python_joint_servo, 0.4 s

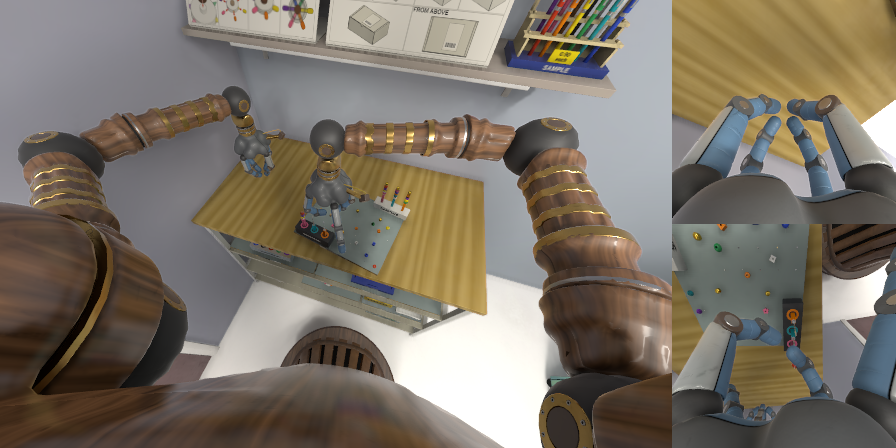R joints 13 86 -95 110 84 -86 -19, 522 119 1017, 0 1 -100, -44 90 1, 18, tips 0 -19 163, 146 0 158, 0 19 163, -143 0 160. L joints 61 84 -98 89 84 -81 101, 715 444 962, 0 0 -100, -32 -95 0, 19, tips 0 20 179, 20 0 179, 0 -19 179, -19 0 179. Torso joints 387. Base. Camera 106 16 1618, 53 10 -84, 19 -98 0
right.servo_j([0.225, 1.509, -1.663, 1.914, 1.470, -1.492, -0.334])
right.gripper.move(0.018)
right.move_thumb(0.000, -0.019, 0.163)
right.move_index(0.146, 0.000, 0.158)
right.move_middle(0.000, 0.019, 0.163)
right.move_ring(-0.143, 0.000, 0.160)
left.servo_j([1.057, 1.468, -1.716, 1.558, 1.468, -1.421, 1.766])
left.gripper.move(0.019)
left.move_thumb(0.000, 0.020, 0.179)
left.move_index(0.020, 0.000, 0.179)
left.move_middle(0.000, -0.019, 0.179)
left.move_ring(-0.019, 0.000, 0.179)
torso.move(0.387)
base.move(0.000, 0.000, 0.000)

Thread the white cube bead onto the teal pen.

right.servo_j([0.395, 1.423, -1.825, 2.007, 1.322, -1.400, -0.535])
right.move_index(0.146, 0.000, 0.157)
right.move_ring(-0.146, 0.000, 0.157)
left.servo_j([1.058, 1.467, -1.717, 1.557, 1.467, -1.420, 1.764])
left.move_ring(-0.020, 0.000, 0.179)
